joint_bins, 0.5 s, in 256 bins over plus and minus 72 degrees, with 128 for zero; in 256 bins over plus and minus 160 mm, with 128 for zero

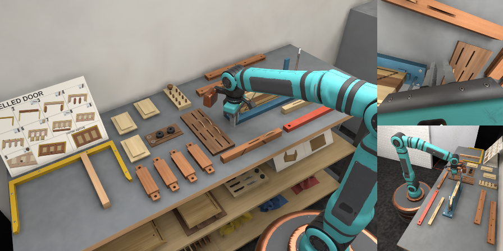R joints -18 -7 116 0 71 -19, 542 156 74, 0 -1 -100, -60 80 0, 18. Base. Camera -309 616 915, 72 -22 -66, -35 -93 -8

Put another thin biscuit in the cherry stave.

123 137 123 129 124 168 41 128 128 128
